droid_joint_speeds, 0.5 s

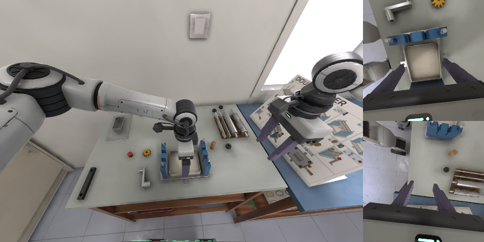R joints 91 68 -82 122 95 -98 -40, 372 -290 178, 0 0 -100, 100 8 0, 60. L joints 94 9 -109 97 -87 71 1, 394 -10 54, 0 0 -100, 100 7 0, 122. Torso joints 365. Base. Head 0 46. Camera 151 0 535, 70 0 -72, 0 -100 0

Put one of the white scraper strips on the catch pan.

[-0.09, -0.44, -0.06, -0.59, -0.17, 0.09, 0.82, 0.84, 0.31, 0.26, 0.16, 0.25, 0.27, 0.19, -0.06, 0.33, -0.002, 0.000, 0.000, 0.000, 0.00, 0.00]
